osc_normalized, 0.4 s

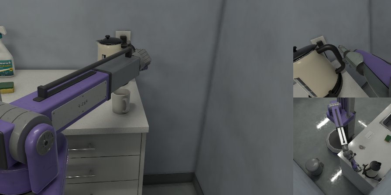R 403 788 1047, -52 62 -58, 76 65 1, 0, tips 64 96 80, 23 88 109, 5 92 116, -14 87 111, -33 76 96. Camera 237 -609 1585, 16 88 -45, 99 -15 6

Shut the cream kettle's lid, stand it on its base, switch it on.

[-0.294, -0.115, -0.148, -0.270, -0.643, -0.018, 1.00, 0.000, 0.000, 0.000, 0.000, 0.000, 0.000, 0.000, 0.000, 0.000, 0.000, 0.000, 0.000, 0.000, 0.000, 0.000]
